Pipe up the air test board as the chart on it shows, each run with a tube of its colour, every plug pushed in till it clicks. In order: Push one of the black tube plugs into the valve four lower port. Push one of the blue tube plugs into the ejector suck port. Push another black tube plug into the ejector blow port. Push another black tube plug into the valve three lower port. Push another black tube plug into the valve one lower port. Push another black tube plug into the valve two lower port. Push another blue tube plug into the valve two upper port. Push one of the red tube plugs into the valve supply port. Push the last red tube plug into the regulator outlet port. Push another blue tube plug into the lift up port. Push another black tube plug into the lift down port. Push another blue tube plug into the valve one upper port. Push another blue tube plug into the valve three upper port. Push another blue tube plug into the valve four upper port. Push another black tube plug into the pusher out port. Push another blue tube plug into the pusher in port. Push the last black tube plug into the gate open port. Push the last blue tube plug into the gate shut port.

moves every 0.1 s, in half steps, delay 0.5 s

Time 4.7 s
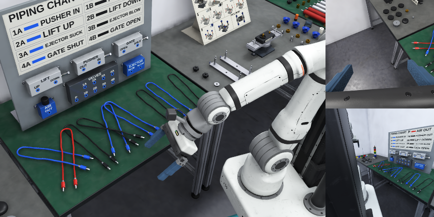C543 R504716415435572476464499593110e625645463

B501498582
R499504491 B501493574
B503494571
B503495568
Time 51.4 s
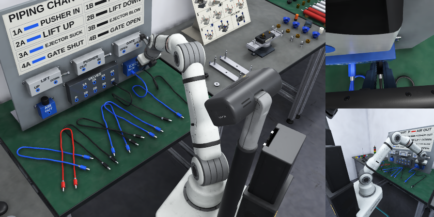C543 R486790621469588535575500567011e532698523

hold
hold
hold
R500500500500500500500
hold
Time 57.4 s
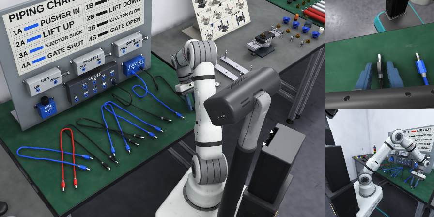C543 R549806568532584456419500442028e543697524

hold
hold
hold
hold
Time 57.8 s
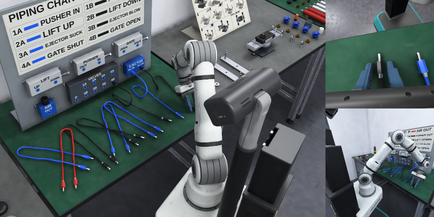C543 R549806568532584456419500442028e543697524

hold
R503500501
R503490501
R500466500
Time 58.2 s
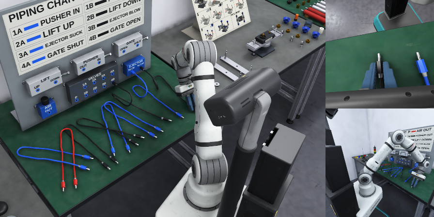C543 R549807568531584456419500442013e543697525

R490442500500490500500
R468430500500468500500
R448432501500448500500
R433444502500436500500
R432456503500434500500
R431466501501432502500
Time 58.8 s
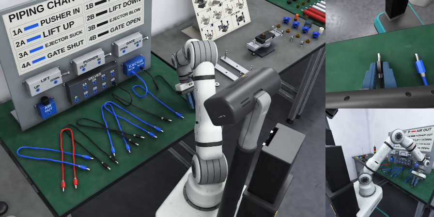C543 R549802568532584456419500441013e543696523

R431470501501432502500
R431470501501432502500
R429472502499434503500
R429476502499434503500
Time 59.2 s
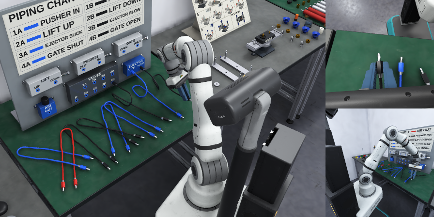C543 R538790568545584471446500416013e537690513

R429480502498432501500
R429484502500432500500
R429488502501432502500
R431494501499432503500
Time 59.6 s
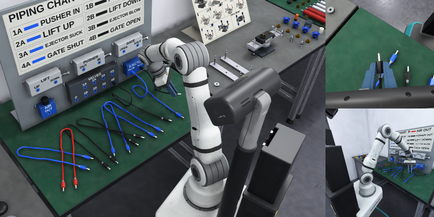C543 R524783568553585496492500400013e531685503

R429496502499432503500
R429502502499432503500
R428506500498432501500
R428512500498432501500
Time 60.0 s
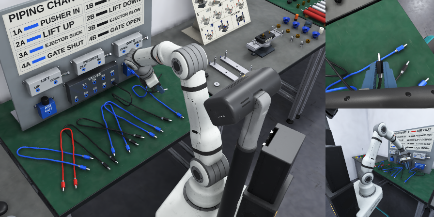C543 R510780569549585520539500408013e529682494

R428514500498432501500
R428516500499432503500
R428518500499432503500
R429520502498432501500
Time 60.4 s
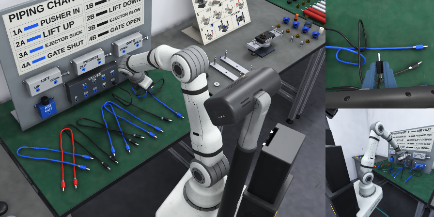C543 R495779569533586540578500437013e529680488

R430520504498432501500
R428520505498432501500
R430522511498434501500
R436524524500440500500
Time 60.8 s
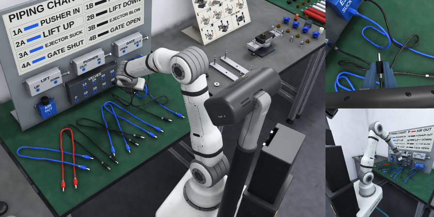C543 R480782569510586550598500481013e528679485

R442526532500444500500
R450524534500454500500
R462520533500464500500
R477512523500478500500
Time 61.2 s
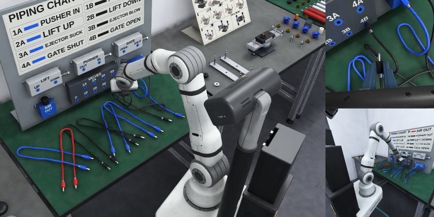C543 R465787569485586548596500529013e526681487

hold
hold
R501500497500498500500
R500500500
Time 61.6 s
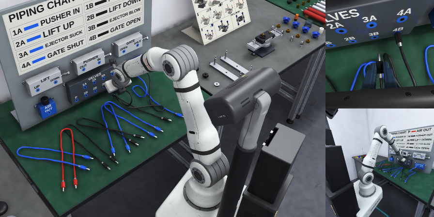C543 R454792576470587540579500561013e522685496

R500500500
hold
hold
hold
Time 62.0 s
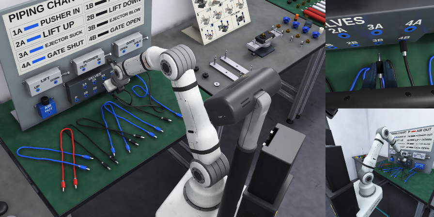C543 R452793578467587538575500566013e520687499

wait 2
R498500504
R496498508
R493498512497502499500
R492498510
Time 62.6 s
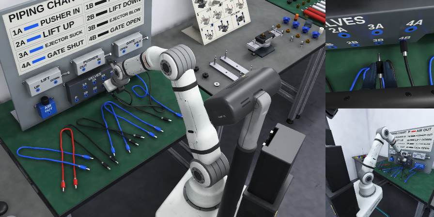C543 R452793578467587537574500567013e520687499

R494500509499500498500
R494498509499500498500
R494498509
R492500510
R491500508
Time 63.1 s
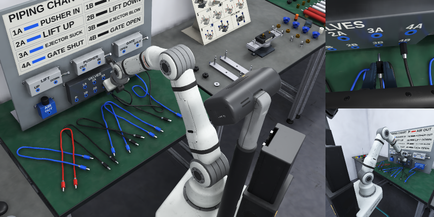C543 R451793579467587537575500566013e519688500

R491500508
R491500508
R492498510
R492498510
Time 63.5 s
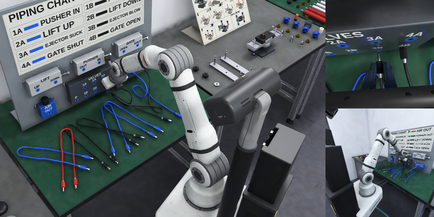C543 R450793581468588536575500566013e518689502

R491498511
R489498512
R491498511
R489498512
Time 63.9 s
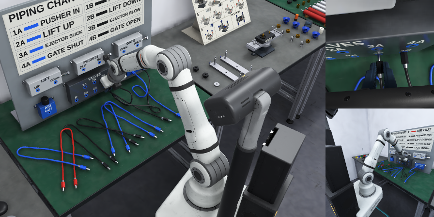C543 R448793583468588536575500566013e517690503

R487498516
R483498518
R483498518
R483498518
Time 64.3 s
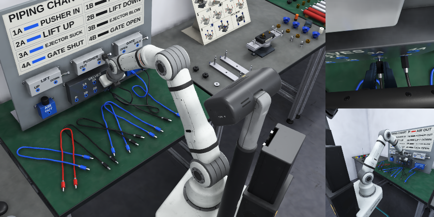C543 R447793584469588535575500566013e516692504

R480498523
R497502502502500503500
R497500502
R497500502504500502500
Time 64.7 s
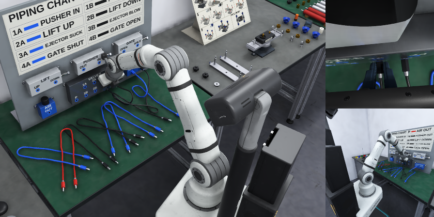C543 R446793585469589534575500566013e515693505

hold
hold
hold
R497498502502500503500
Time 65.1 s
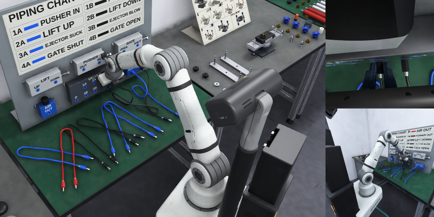C543 R446793585470589534575501566013e515693505

hold
hold
hold
R500500500500500500500
hold
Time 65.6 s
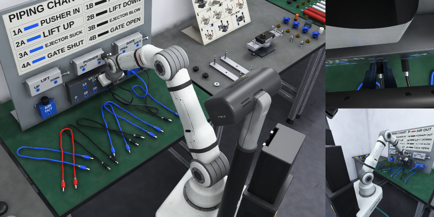C543 R446793585469589535575500566013e515693505

hold
hold
R500500500500500500515
hold
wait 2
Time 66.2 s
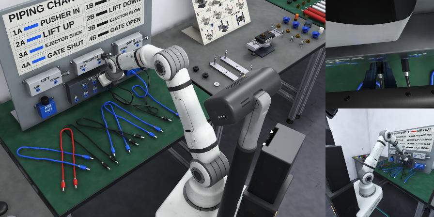C543 R446793585469588535575500566013e515692505

R502498499
R509482492501500502500
R518462480
R535444459503516501500
R548442439503538501500
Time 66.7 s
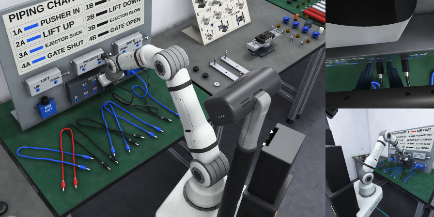C543 R446793585469588535575500566028e515692505

R551454432501554502500
R548470439500560500500
R544482444500566500500
R543486442502570499500
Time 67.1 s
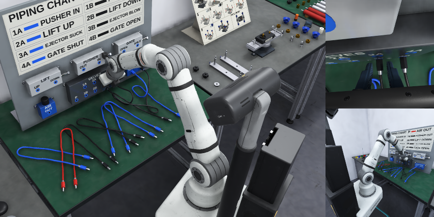C543 R447789584468588536575501566028e517690502

R545488441502570499500
R544492444500570500500
R542494445500572500500
R540498444500572500500
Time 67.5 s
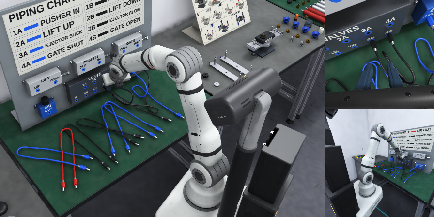C543 R457780571481587545592501538028e525682489

R535504448499570498500
R534508450499570498500
R534514453499572498500
R530518455499572498500
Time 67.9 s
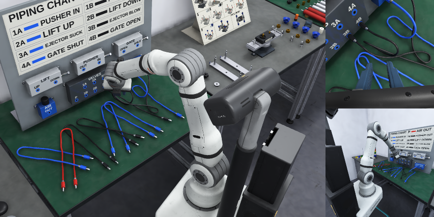C543 R466778560504587549600501490028e526679481

R527524458501570497500
R525528459501570497500
R524530460500570500500
R525532462500570500500
